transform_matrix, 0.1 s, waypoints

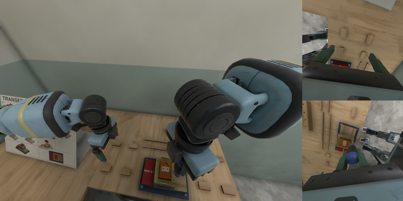R 307 -82 243, 0 -1 -100, -94 -35 0, 29. L 426 175 131, 0 1 -100, 99 -15 0, 106. Head 0 38. Camera 181 0 564, 79 0 -62, 0 -100 0
right matrix: 0.351 -0.936 -0.001 0.307 -0.936 -0.351 -0.008 -0.082 0.007 0.004 -1.000 0.243; gripper: 0.029
left matrix: 0.154 0.988 0.004 0.426 0.988 -0.154 0.005 0.175 0.006 0.003 -1.000 0.131; gripper: 0.106
head: 0.000 0.664

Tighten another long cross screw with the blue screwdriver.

right matrix: -0.474 -0.880 -0.006 0.305 -0.880 0.474 -0.008 -0.082 0.009 0.002 -1.000 0.242; gripper: 0.000
left matrix: 0.155 0.988 0.001 0.426 0.988 -0.155 -0.004 0.175 -0.004 0.001 -1.000 0.131
head: -0.008 0.678
